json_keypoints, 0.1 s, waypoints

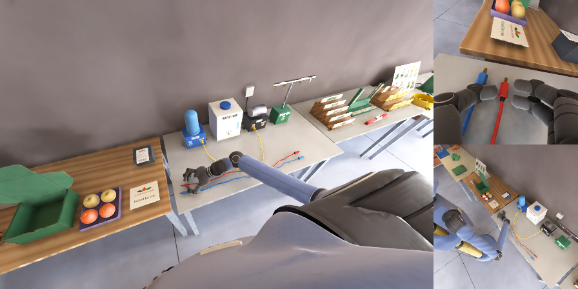R 591 -40 26, 25 76 -60, 96 -12 24, 24, tips 0 -25 160, 15 22 160, -15 22 160. Base. Head -24 49. Camera 124 -37 889, 60 -26 -76, -41 -91 0
{"arm": {"points": [560.8, -130.9, 98.0, 569.4, -37.2, 20.3, 611.7, -42.6, 31.0], "thumb": [0.0, -24.9, 160.0], "index": [15.2, 21.6, 159.8], "middle": [-15.2, 21.5, 159.9]}, "base": [0.0, 0.0, 0.000], "head": [-0.418, 0.856]}

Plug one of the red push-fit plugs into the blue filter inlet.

{"arm": {"points": [563.9, -131.1, 96.9, 569.7, -37.0, 19.7, 611.3, -42.2, 28.3], "thumb": [0.0, -23.6, 159.1], "index": [15.2, 21.7, 159.7], "middle": [-15.2, 22.1, 159.6]}, "base": [0.4, 0.0, 0.001]}
